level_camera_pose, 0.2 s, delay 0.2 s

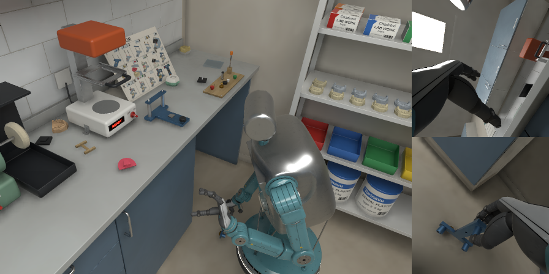R 221 1517 1205, 11 99 -3, -93 11 36, 25, tips 15 25 124, 25 65 125, 6 66 125. L 20 842 715, -97 -23 -1, -22 97 -10, 96, tips 15 12 123, 21 -106 124, 4 -106 125. Base. Camera 1703, 3 60 80, 100 -6 0
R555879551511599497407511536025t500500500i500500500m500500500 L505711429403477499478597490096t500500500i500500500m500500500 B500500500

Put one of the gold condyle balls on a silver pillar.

R554878552511599497407511535010t504530490i497484494m499486494
